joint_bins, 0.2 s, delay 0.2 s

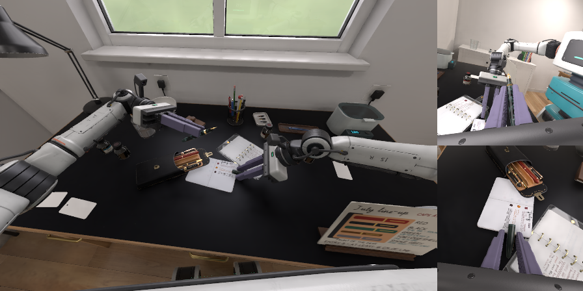R joints 71 61 -93 117 -91 39 -25, 426 -104 17, 18 62 -76, 96 -27 0, 25. L joints 62 29 -57 63 -35 93 -61, 456 32 207, -48 -87 -10, -81 40 42, 12. Torso joints 266. Base. Camera 149 -5 483, 67 -4 -74, -7 -100 0

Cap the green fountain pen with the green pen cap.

128 128 128 128 128 128 128 0 128 128 128 128 128 128 128 0 128 128 128 128
